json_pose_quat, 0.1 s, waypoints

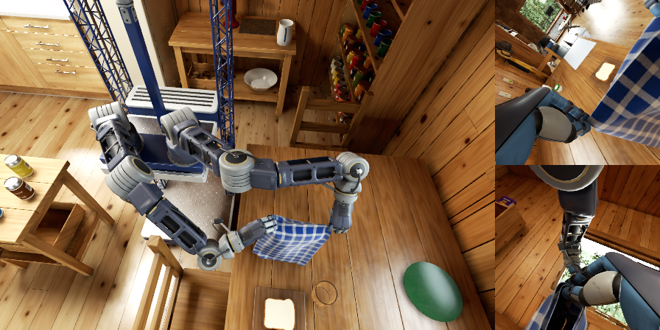R 524 499 367, -57 73 -38, 0 47 88, 0, tips 14 33 105, 18 43 106, 3 41 107, -11 38 102. L 522 689 349, 0 0 -100, -100 0 0, 0, tips 12 -36 104, 18 -44 106, 4 -34 103, -10 -38 102. Camera 866 434 1116, -59 -3 -81, -9 100 2
{"right": {"position": [0.524, 0.499, 0.367], "rotation": [0.255, 0.154, -0.817, -0.493], "gripper": 0.000, "thumb": [0.014, 0.033, 0.105], "index": [0.018, 0.043, 0.106], "middle": [0.003, 0.041, 0.107], "ring": [-0.011, 0.038, 0.102]}, "left": {"position": [0.522, 0.689, 0.349], "rotation": [0.001, 0.706, -0.708, -0.002], "gripper": 0.000, "thumb": [0.012, -0.036, 0.104], "index": [0.018, -0.044, 0.106], "middle": [0.004, -0.034, 0.103], "ring": [-0.010, -0.038, 0.102]}}

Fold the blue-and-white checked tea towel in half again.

{"right": {"position": [0.480, 0.498, 0.321], "rotation": [0.213, 0.181, -0.829, -0.484], "thumb": [0.020, 0.076, 0.076], "index": [0.015, 0.015, 0.089], "middle": [0.005, 0.025, 0.097], "ring": [-0.011, 0.039, 0.102]}, "left": {"position": [0.478, 0.688, 0.304], "rotation": [-0.001, 0.709, -0.705, 0.000], "thumb": [0.019, -0.074, 0.077], "index": [0.015, -0.018, 0.090], "middle": [0.005, -0.027, 0.098]}}
